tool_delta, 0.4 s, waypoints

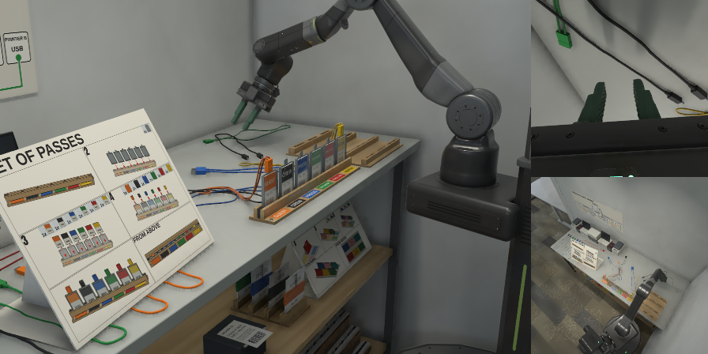R -80 434 1896, -52 82 -22, 79 37 -49, 34. Base. Camera 1413, 0 31 95, 100 0 0

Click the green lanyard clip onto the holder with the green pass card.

R538399555486484549500
